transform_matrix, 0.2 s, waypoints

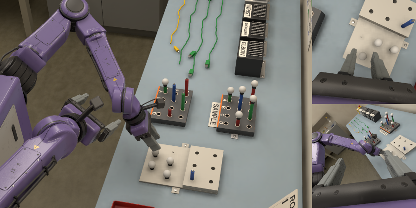R 370 68 411, 20 88 -44, 85 -38 -37, 94. L 470 299 77, 44 9 -89, 19 -98 -1, 36. Camera 656 -788 1264, -12 72 -68, 99 16 0
right matrix: 0.488 0.849 0.203 0.370 0.299 -0.381 0.875 0.068 0.820 -0.366 -0.439 0.411; gripper: 0.094
left matrix: 0.877 0.186 0.442 0.470 0.162 -0.982 0.093 0.299 0.452 -0.010 -0.892 0.077; gripper: 0.036

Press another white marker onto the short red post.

right matrix: 0.488 0.849 0.203 0.370 0.299 -0.380 0.875 0.068 0.820 -0.366 -0.439 0.411
left matrix: 0.878 0.177 0.445 0.469 0.156 -0.984 0.083 0.299 0.453 -0.003 -0.891 0.070
